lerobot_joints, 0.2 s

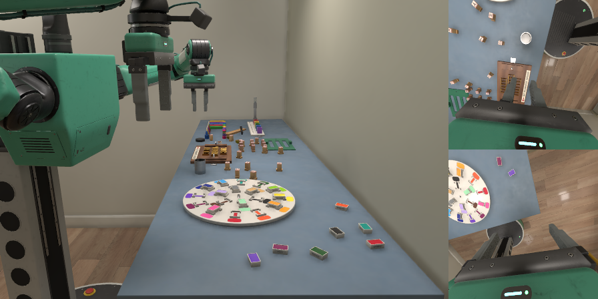R joints 147 66 -124 115 -63 98 -135, 451 -363 310, 0 0 -100, 0 -100 0, 110. L joints 108 70 -87 132 108 -100 -21, 395 297 221, -1 0 -100, -100 -8 1, 30. Torso joints 573. Base. Camera 646 -927 387, -13 96 -25, 99 13 -1
{"right_j1.pos": 146.6, "right_j2.pos": 65.7, "right_j3.pos": -124.0, "right_j4.pos": 115.5, "right_j5.pos": -63.0, "right_j6.pos": 98.3, "right_j7.pos": -134.9, "right_grip.pos": 100, "left_j1.pos": 107.5, "left_j2.pos": 69.5, "left_j3.pos": -87.4, "left_j4.pos": 132.4, "left_j5.pos": 108.1, "left_j6.pos": -99.8, "left_j7.pos": -20.7, "left_grip.pos": 27, "t1.pos": 572.8, "forward.pos": 0.0, "left.pos": 0.0, "turn_left.pos": 0.0}

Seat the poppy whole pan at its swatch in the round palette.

{"right_j1.pos": 146.6, "right_j2.pos": 65.7, "right_j3.pos": -124.0, "right_j4.pos": 115.5, "right_j5.pos": -63.0, "right_j6.pos": 98.2, "right_j7.pos": -134.9, "right_grip.pos": 100, "left_j1.pos": 107.5, "left_j2.pos": 69.6, "left_j3.pos": -87.4, "left_j4.pos": 132.4, "left_j5.pos": 108.1, "left_j6.pos": -99.9, "left_j7.pos": -20.7, "left_grip.pos": 27, "t1.pos": 572.8, "forward.pos": 7.6, "left.pos": -43.3, "turn_left.pos": 7.0}
